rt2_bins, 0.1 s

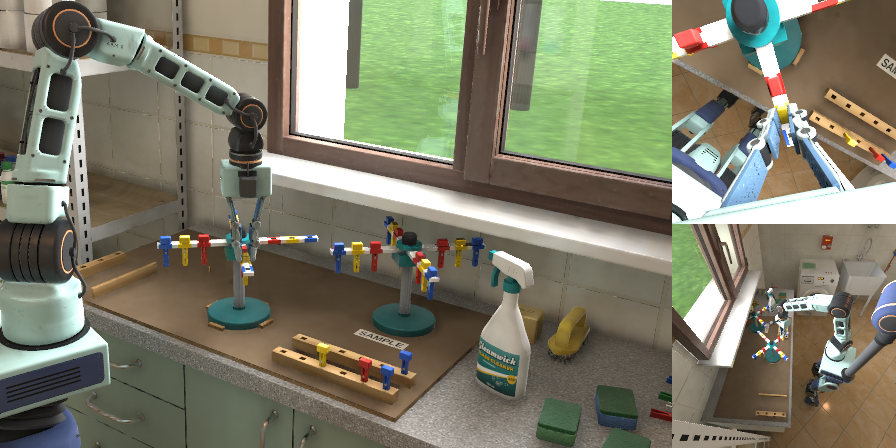R 442 22 1112, 0 1 -100, 90 -44 0, 13. Base. Camera -347 -1251 1695, 59 74 -33, 79 -61 4

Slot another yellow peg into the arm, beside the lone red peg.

0 128 128 128 128 128 128 255 128 128 128
